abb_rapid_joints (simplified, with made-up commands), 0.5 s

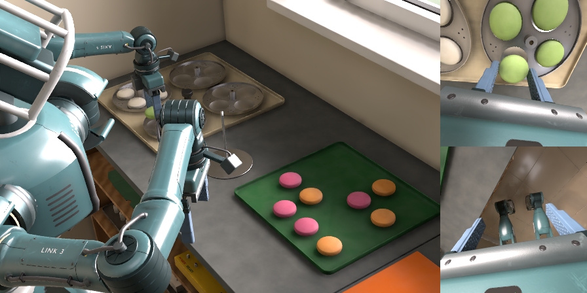R joints 100 16 -78 107 -77 101 -87, 353 -1 994, 0 0 -100, 0 -100 0, 110. L joints 88 136 -100 102 -91 79 2, 70 643 823, 0 1 -100, 59 -80 0, 52. Torso joints 310. Base. Camera 668 -983 1824, -21 81 -55, 98 19 -9
T_ROB_R: MoveAbsJ [99.9,15.9,-78.2,106.6,-76.5,100.9,-87.0], v10, fine, tool0;
T_ROB_R: g_MoveTo 110.0;
T_ROB_L: MoveAbsJ [88.2,136.4,-99.6,101.6,-91.2,78.9,1.6], v10, fine, tool0;
T_ROB_L: g_MoveTo 51.8;
Set_torso [309.6];
Set_base [0.0,0.0,0.0];

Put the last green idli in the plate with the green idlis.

T_ROB_R: MoveAbsJ [100.0,15.8,-78.3,106.5,-76.5,100.9,-87.0], v10, fine, tool0;
T_ROB_L: MoveAbsJ [90.8,135.2,-106.4,100.1,-93.6,74.3,2.4], v80, fine, tool0;
T_ROB_L: g_MoveTo 50.1;
Set_base [0.0,0.1,0.0];
